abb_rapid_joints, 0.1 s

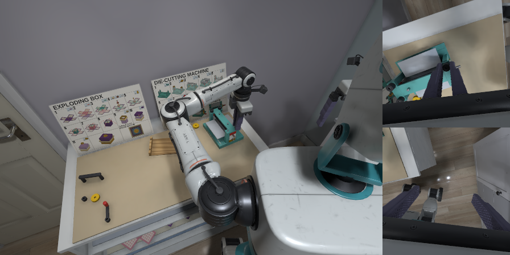R joints 123 51 -96 112 -63 101 -119, 379 -221 257, 0 0 -100, 2 -100 0, 128. L joints 91 28 -83 88 90 -97 164, 498 119 120, 0 0 -100, -97 -24 0, 17. Torso joints 353. Base. Camera -136 272 784, 68 6 -73, 3 -100 -6
T_ROB_R: MoveAbsJ [123.0,51.4,-95.8,111.6,-63.1,100.9,-119.3], vmax, fine, tool0;
T_ROB_R: g_MoveTo 128.0;
T_ROB_L: MoveAbsJ [90.7,27.6,-83.5,87.7,90.5,-97.0,164.1], vmax, fine, tool0;
T_ROB_L: g_MoveTo 17.0;
Set_torso [352.8];
Set_base [0.0,0.0,0.0];

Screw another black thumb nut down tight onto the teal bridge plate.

T_ROB_L: MoveAbsJ [90.2,27.5,-82.8,87.5,89.9,-97.5,141.9], vmax, fine, tool0;
T_ROB_L: g_MoveTo 0.0;
